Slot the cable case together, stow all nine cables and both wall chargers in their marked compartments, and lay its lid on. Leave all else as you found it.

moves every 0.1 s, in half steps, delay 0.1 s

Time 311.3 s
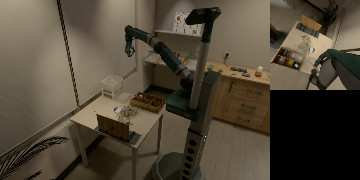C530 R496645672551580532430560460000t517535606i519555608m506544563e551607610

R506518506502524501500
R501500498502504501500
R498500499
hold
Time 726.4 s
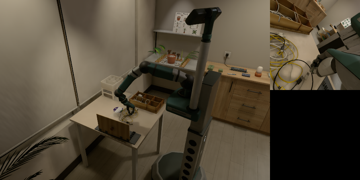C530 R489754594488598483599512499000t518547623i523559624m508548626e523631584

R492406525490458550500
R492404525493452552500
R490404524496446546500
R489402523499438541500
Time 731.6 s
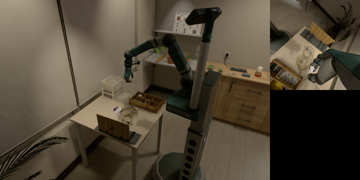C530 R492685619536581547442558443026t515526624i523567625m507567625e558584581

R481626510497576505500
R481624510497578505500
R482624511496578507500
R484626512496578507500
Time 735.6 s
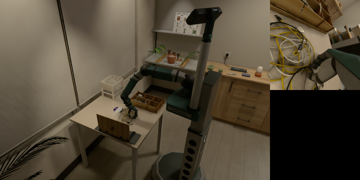C530 R493776604480594472597524509018t515529624i523560623m507565625e523646593

R498510503500500500500i502507503
R500512504i502508503
Ri502508503
Rt500504500i501502502m500495500
Ri501500502
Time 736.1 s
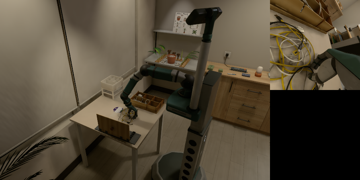C530 R493775603480594472597523509019t515529624i523561624m507565625e523646593

Rt500504500i500499501m500495500
Rt500504500i500499501m500495500
Ri501499501m500495500
Rt500503500i501500502m500495500
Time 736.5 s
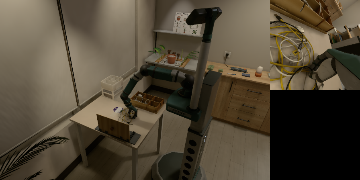C530 R493776603480594472597523509007t515534624i523554623m507558625e523646593

Rt500504500i501501502m500495500
Ri501501502m500495500
Rt500505500m499494500
Rt500506500i501505502m499494500
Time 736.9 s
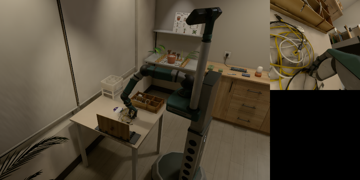C530 R493776603480594472597523509000t515536625i523550624m507553626e523646593

Rt500503499i501503501m500498499
Rt500510497i500499500m500495497
Rt501517494i500495499m499492496
Rt502522492i499493498m499490495
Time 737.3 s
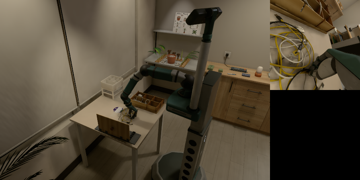C530 R493776604480594472597523509000t515537625i522549624m507548625e523646593

Rm499492496
hold
Rt501522492
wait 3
R498506503
R498502503
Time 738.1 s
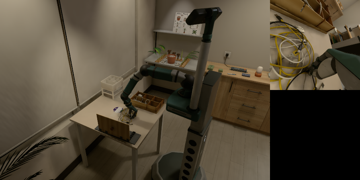C530 R493776604480594472597523509000t516537625i523548624m507546624e523646593

R498496503
R498486503
R499474502i498493497
R500456500
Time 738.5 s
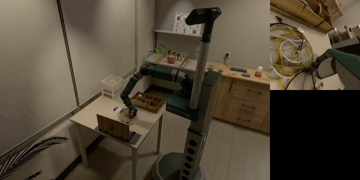C530 R493774604480594472597524509000t516538625i523549624m507546625e523645593

R502446501t501522491m498493496
R502462501
hold
R500500500
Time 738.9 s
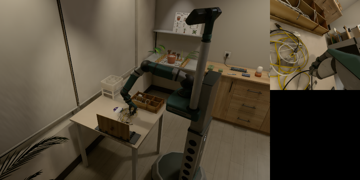C530 R493766604480594472597524509000t516538625i523549625m507546625e524637593

hold
hold
hold
hold
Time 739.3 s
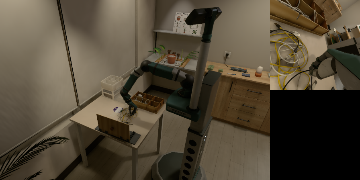C530 R493766604480594472597524509000t516538625i523549625m507546625e524637593

hold
hold
R499494502499498502500
R493460505498486515500
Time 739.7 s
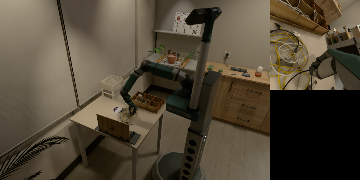C530 R493766604480594472597524509000t516538625i523549625m507546625e524637593

R488422509498474527500
R486400513499468534500
R486398513501466533500
R484398512501462533500
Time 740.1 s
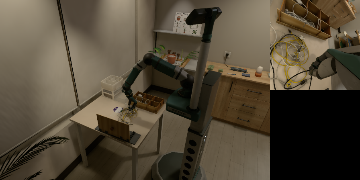C530 R490750606468589466587541525000t516538625i523549625m507546625e529622592

R484398512503458530500
R486396513503452527500
R486394513505444524500m498493496
R486394513504434521500
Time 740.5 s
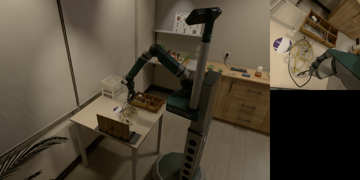C530 R486726608463581455560558555000t516539625i523549625m507546624e543599589

R487392514504426516500
R487390514505416512500
R488390512505406507500
R488392509503400502500
